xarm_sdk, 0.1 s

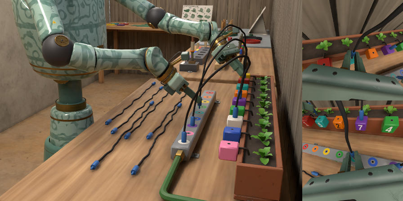R 554 -143 90, 69 31 -65, 41 -91 1, 12. L 686 58 147, 69 -31 -65, -41 -91 0, 12. Base. Camera 746 -1316 439, -28 92 -29, 96 29 0
right.set_servo_cartesian([554.2, -143.0, 90.0, 179.1, -49.5, 25.1])
right.set_gripper_position(96)
left.set_servo_cartesian([685.6, 58.0, 147.3, 179.9, -49.2, -24.3])
left.set_gripper_position(96)
base.move(0.0, 0.0, 0.0)

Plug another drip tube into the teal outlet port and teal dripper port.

right.set_servo_cartesian([554.0, -142.9, 90.3, 179.0, -49.4, 25.2])
right.set_gripper_position(3)
left.set_servo_cartesian([685.2, 57.7, 146.8, 179.9, -49.1, -24.3])
left.set_gripper_position(3)
base.move(0.0, 0.1, 0.0)
